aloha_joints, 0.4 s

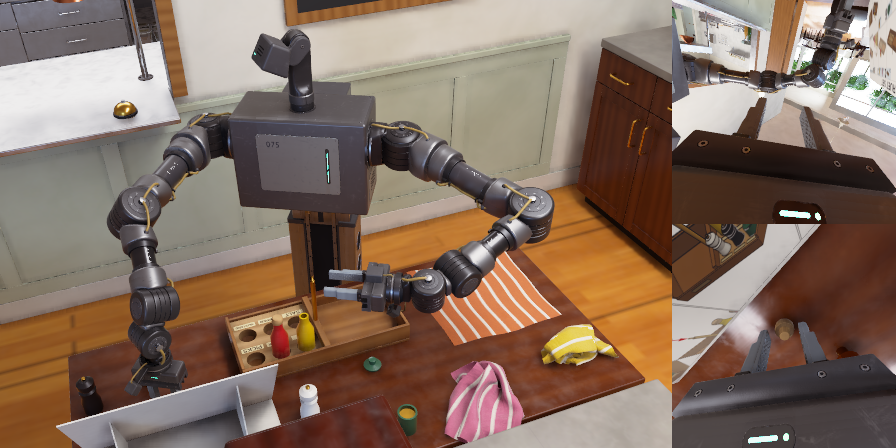R joints 92 11 -127 56 -60 21 -40, 651 -217 27, 0 0 -100, 0 -100 0, 40. L joints 78 60 -93 109 1 42 -104, 500 156 300, 0 -100 -1, 100 0 0, 48. Torso joints 766. Base. Camera 1634 423 1272, -80 -18 -57, -19 98 -4
[1.361, 1.053, -1.623, 1.895, 0.019, 0.729, -1.813, 0.43, 1.607, 0.191, -2.213, 0.974, -1.041, 0.373, -0.694, 0.36, 0.766, 0.000, 0.000, 0.000]

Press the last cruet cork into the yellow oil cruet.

[1.360, 1.053, -1.623, 1.895, 0.019, 0.729, -1.813, 0.43, 1.606, 0.190, -2.212, 0.976, -1.041, 0.371, -0.692, 0.31, 0.766, 0.000, 0.000, 0.000]
